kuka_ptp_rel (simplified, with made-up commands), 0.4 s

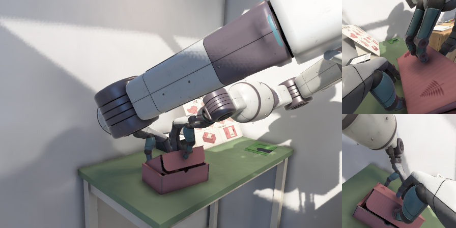R joints 62 34 -86 122 7 -96 93, 565 -17 936, 22 -4 -98, 96 -17 22, 38, tips 21 25 153, 30 82 154, 6 85 154. L joints 68 18 -76 56 106 -73 -61, 678 -24 845, -31 2 -95, 7 100 -1, 60, tips 20 -18 153, 30 -98 155, 6 -98 154. Torso joints 565. Base. Camera -67 669 1267, 69 -69 -21, -70 -71 3

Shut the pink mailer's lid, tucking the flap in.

R: PTP_REL {A1 -2.35, A2 -0.84, A3 -6.25, A4 -0.54, A5 -17.75, A6 -1.84, A7 4.00}
R: GRIP(33.3)
L: PTP_REL {A1 -0.06, A2 0.10, A3 -0.02, A4 0.26, A5 -0.05, A6 0.10, A7 0.13}
L: SET_thumb({thumb_x 1.1, thumb_y 0.8, thumb_z -0.1})
